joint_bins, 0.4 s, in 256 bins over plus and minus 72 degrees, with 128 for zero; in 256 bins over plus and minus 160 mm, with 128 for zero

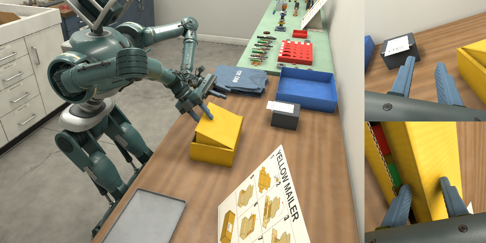R joints 115 13 -121 115 56 -67 22, 484 -21 115, 67 2 -74, 74 3 67, 42. L joints 101 54 -136 128 -25 -67 96, 516 197 128, 97 -18 -15, -22 -87 -44, 30. Torso joints 310. Base. Camera 737 -983 746, -29 79 -54, 94 34 0

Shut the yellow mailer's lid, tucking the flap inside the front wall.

127 131 136 111 171 132 91 153 123 148 146 99 100 193 99 70 128 128 128 128
